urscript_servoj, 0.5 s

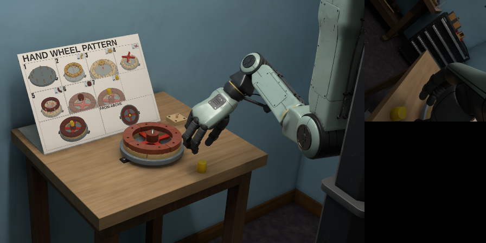R joints 11 -7 108 42 -95 -110, 437 71 89, 32 6 -95, -15 99 1, 38, tips 19 28 148, 31 85 150, 8 85 150, -13 49 80. Torso joints 839. Base. Camera -702 858 854, 75 -48 -45, -51 -86 6
servoj([0.1903, -0.1304, 1.8839, 0.7293, -1.6664, -1.9138])
rq_move(171)
set_thumb([0.019, 0.028, 0.148])
set_index([0.031, 0.085, 0.150])
set_middle([0.008, 0.085, 0.150])
set_ring([-0.013, 0.049, 0.080])
set_torso([0.839])
set_base([0.000, 0.000, 0.0000])

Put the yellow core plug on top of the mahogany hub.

servoj([0.2142, -0.1587, 1.8607, 0.7327, -1.6295, -1.9486])
rq_move(170)
set_base([0.000, 0.000, -0.0002])
